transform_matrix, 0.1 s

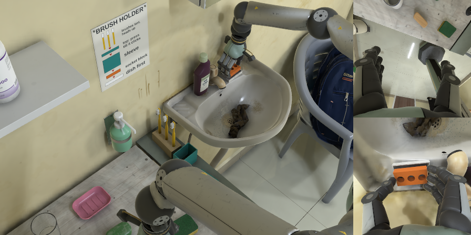R 691 -451 141, 8 -2 -100, 25 97 0, 67, tips 0 -45 145, 23 39 146, 0 40 146, -23 33 146. L 460 446 338, 0 0 -100, 0 -100 0, 126, tips 0 76 145, 23 -74 147, 0 -74 147, -23 -74 147. Base. Camera 233 755 1259, 34 -57 -75, -85 -53 1
right matrix: -0.964 0.254 0.078 0.691 0.253 0.967 -0.018 -0.451 -0.080 0.003 -0.997 0.141; gripper: 0.067; thumb: 0.000 -0.045 0.145; index: 0.023 0.039 0.146; middle: 0.000 0.040 0.146; ring: -0.023 0.033 0.146
left matrix: 1.000 0.000 -0.002 0.460 0.000 -1.000 -0.001 0.446 -0.002 0.001 -1.000 0.338; gripper: 0.126; thumb: 0.000 0.076 0.145; index: 0.023 -0.074 0.147; middle: 0.000 -0.074 0.147; ring: -0.023 -0.074 0.147
base: 0.000 0.000 0.000

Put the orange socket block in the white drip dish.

right matrix: -0.959 0.269 0.091 0.692 0.269 0.963 -0.022 -0.450 -0.094 0.003 -0.996 0.136; gripper: 0.052; thumb: 0.000 -0.035 0.144; index: 0.023 0.032 0.145; middle: 0.000 0.032 0.145; ring: -0.023 0.034 0.147
left matrix: 1.000 0.000 -0.001 0.460 0.000 -1.000 -0.001 0.446 -0.001 0.001 -1.000 0.338
